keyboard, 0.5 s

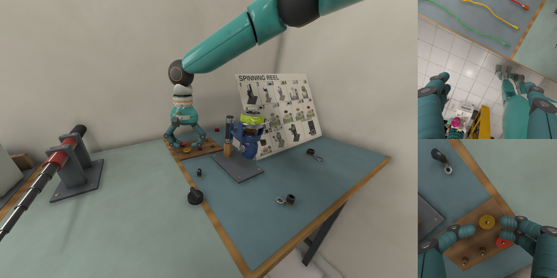R -80 239 432, -1 100 0, -99 -1 12, 36, tips 0 -27 130, 12 26 131, -12 26 131. L -369 -66 -211, 0 100 1, 62 0 78, 126, tips 0 75 145, 12 -74 147, -12 -74 147. Base. Head -46 26. Camera 271, 0 43 90, 100 0 0

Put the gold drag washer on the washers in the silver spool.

R> d1 f13
